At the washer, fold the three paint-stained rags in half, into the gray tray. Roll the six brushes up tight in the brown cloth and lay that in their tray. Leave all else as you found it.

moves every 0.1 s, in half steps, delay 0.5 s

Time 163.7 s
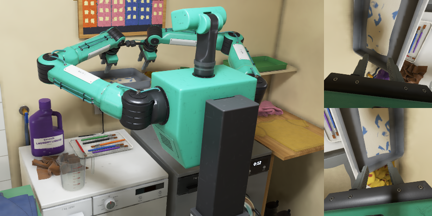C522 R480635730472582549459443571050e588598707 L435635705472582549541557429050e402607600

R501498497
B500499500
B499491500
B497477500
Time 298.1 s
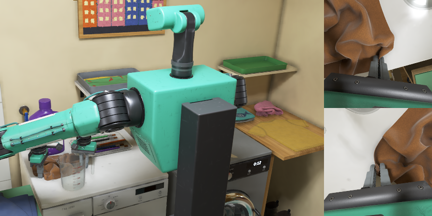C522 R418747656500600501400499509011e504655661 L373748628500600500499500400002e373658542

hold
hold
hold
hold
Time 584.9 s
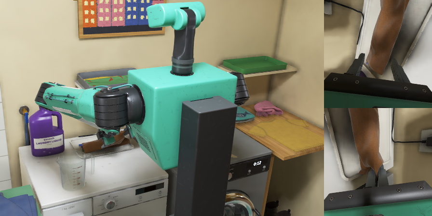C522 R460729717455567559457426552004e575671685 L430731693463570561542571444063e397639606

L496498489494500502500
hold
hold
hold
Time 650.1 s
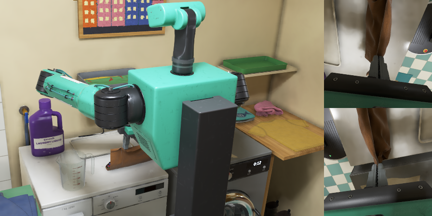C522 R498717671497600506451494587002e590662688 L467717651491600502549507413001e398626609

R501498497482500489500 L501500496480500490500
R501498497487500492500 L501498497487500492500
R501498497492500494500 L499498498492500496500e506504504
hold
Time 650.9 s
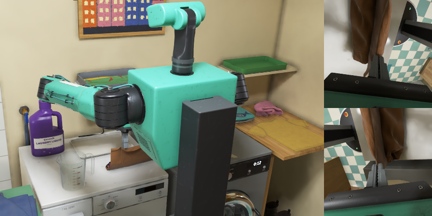C522 R498717670515595474453530583002e583663689 L467717651509595471547470417001e398632608

hold
hold
hold
R501496497 L499496496
R501494497 L499494496
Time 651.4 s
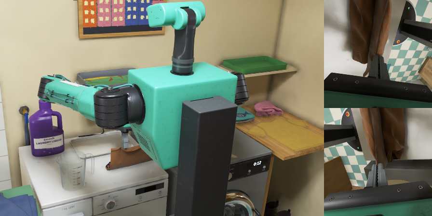C522 R498717670515595473453531583002e582663689 L467717651509595470547469417001e398632609

R499492496 L499492498
R499488496 L501490497
R501486496 L501486496
R501484496 L501484496
R501482496 L501484496
R501482496 L501484496
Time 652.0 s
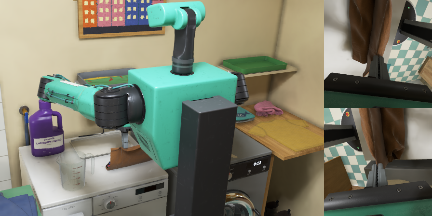C522 R498716670515595473453531583002e582663689 L467717651509595470547469417001e398632609

R501484496 L499484496
R501484496 L499484496
R501484496 L501486496
R499486498 L501488496
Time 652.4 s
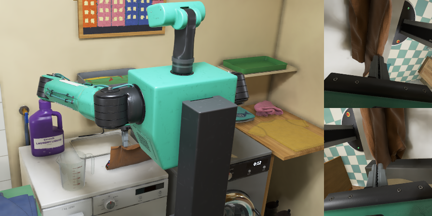C522 R498714670515595473453531583002e582662689 L467714651509595470547470417001e398630608

R499490498 L501490496
R501492497
L499496498
hold
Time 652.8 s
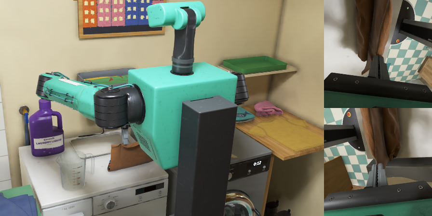C522 R498711670515595473453531583002e582661690 L467711651509595470547470417001e397629608

hold
hold
R499498496
hold
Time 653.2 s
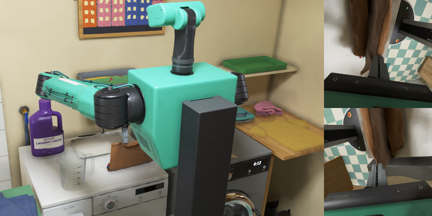C522 R498709670515595473453531583002e582660690 L467710650509595470547470417001e397628608

hold
hold
hold
R503500495 L503500495
R504502492503500501500 L503502491503500501500
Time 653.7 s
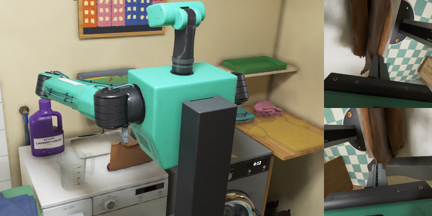C522 R498708670515595473453531583002e582660690 L467710651509595470547469417001e397628608

R506506487505500503500 L506506487505500503500
R509508482508500504500 L508506485508500504500e497492499
R510510480510500505500 L510510480510500505500
R512512477511500507500 L512512477513500506500
R513514475511500507500 L514512477513500506500
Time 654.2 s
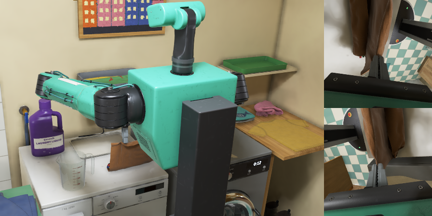C522 R498709669515595473453531583002e582660690 L467710650509595470547470417001e397628608

R513514475513500506500 L512512477513500506500
R514512477513500506500 L511514475511500507500
R512514477513500506500 L512514477510500505500
R512516477511500507500 L512514479512500505500
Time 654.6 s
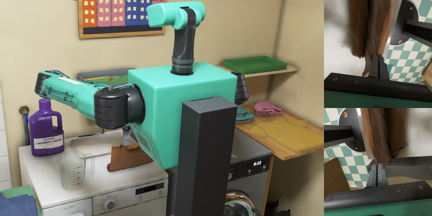C522 R499711666512597479452524585002e584661690 L469712647505597476548476415001e396627608

R510516480511500507500 L510516480513500506500
R510518480513500506500 L508518480513500506500
R510520480513500506500 L508518480511500507500
R510520480511500507500 L510520480511500507500
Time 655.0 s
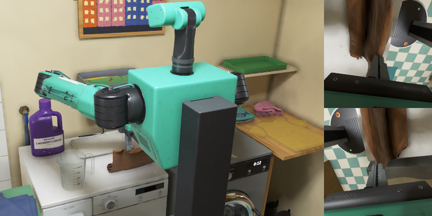C522 R502714661507599488451514586002e588663688 L471715642500599485549486414001e396627607

R511520482511500507500e509504495 L511520482513500506500
R510522480512500505500e507508496 L509520482513500506500e511508509
R508518480513500506500 L509518482513500506500
R508518480513500506500 L509518482513500506500
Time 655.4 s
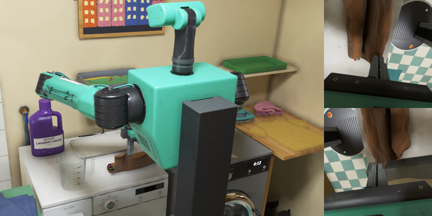C522 R505718657502600497451504587002e592665687 L473719639496600494549496413001e397628608

R511520482513500506500 L510520480511500507500
R509522482511500507500 L509520482511500507500
R509520482511500507500 L509520482513500506500
R509522482513500506500 L509520482513500506500
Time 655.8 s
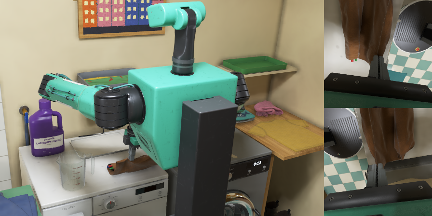C522 R507723654497600505451494587002e594667685 L475723635491600502549507413001e399630610

R509522482513500506500 L507522483513500506500
R507522483513500506500 L508522485513500506500
R507522483513500506500 L507522483513500506500
R507522483513500506500 L508522485513500506500
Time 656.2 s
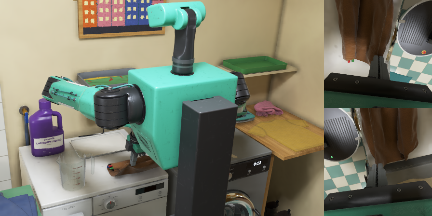C522 R509727650492599513451484586002e596670683 L477728632486598511549516414001e402634612

R509522482513500506500 L506522486513500506500
R507522483511500507500 L508522485511500507500
R508522485511500507500 L508524485511500507500e524524509
R508524485510500505500 L506524487510500505500e521522508
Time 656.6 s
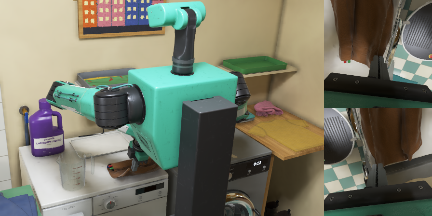C522 R510732647487597523452474584002e598674680 L479733629481596520548527416001e406639614

R508524485510500505500 L506522486509500503500
R508522485508500504500 L505520488508500504500
R505516488506500504500 L505518488506500504500
R503512491 L504512492
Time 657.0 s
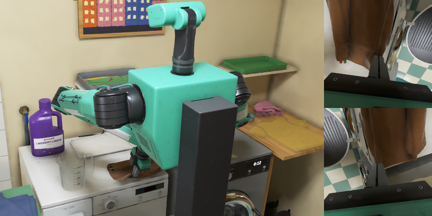C522 R512737644482594530454465581002e599678676 L481738626476593527546536419001e410646615

R502508493503500501500 L503508495503500501500
L501504496
hold
hold
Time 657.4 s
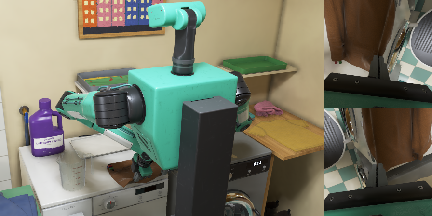C522 R514742641479591536455458579002e601682673 L482743624473590533545542421001e414651616

hold
R501498497500500500510 L499498498500500500505
R501498497500500500504
L499498496502500499508
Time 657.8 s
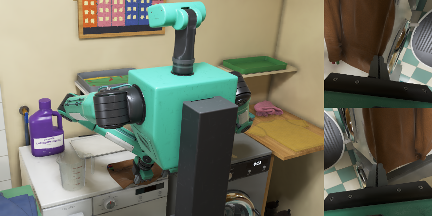C522 R514744640478590538455457578002e601683672 L482745623472590534544544422001e416653616

R499498496502500499508 L501500496
R501500496 L501500496500500500500
hold
hold
R499498498
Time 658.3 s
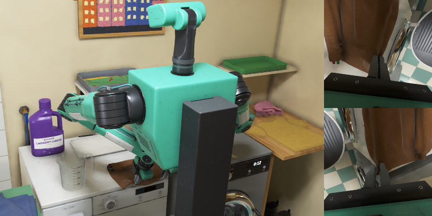C522 R514744640478590537455457578003e601683672 L482744623472590534544544422003e416653616

hold
hold
hold
hold
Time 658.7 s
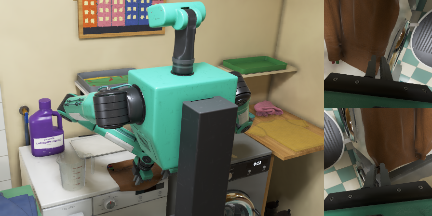C522 R514744640478590538455456578011e601683672 L482745623472590535544544422011e416654616

hold
hold
hold
hold
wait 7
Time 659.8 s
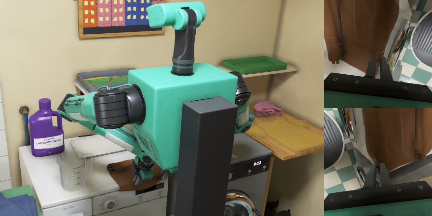C522 R514744640478590538455456578011e601683672 L482745623472590535544544422011e416654616

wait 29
R501498497500500500508 L501498497500500500508
R501496496 L501496496
R502492493497500499504 L502492493499500498511
R503486489 L503486489497500499500
R503482489495500497500 L502482487495500497500
R501478489492500496500e491490511 L501478489492500496500
R498474492492500496503 L498476494492500494500
